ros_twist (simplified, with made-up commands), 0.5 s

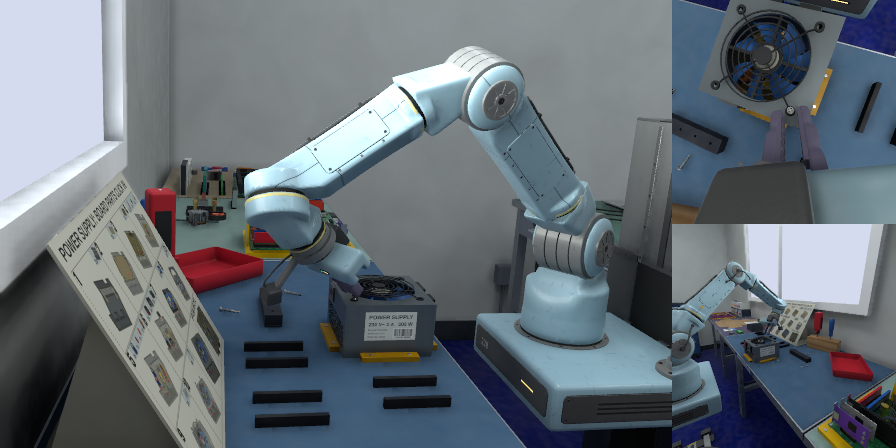R 497 129 110, -60 -33 -73, -50 87 2, 14. Base. Camera 693 1067 411, -18 -96 -21, -98 17 6

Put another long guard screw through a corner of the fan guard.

twist: {linear: {x: 0.004, y: -0.002, z: 0.010}, angular: {x: 0.03, y: 0.01, z: 0.02}}
gripper: {position: 0.014}
cmd_vel: {linear: {x: 0.000, y: 0.000}, angular: {z: 0.000}}
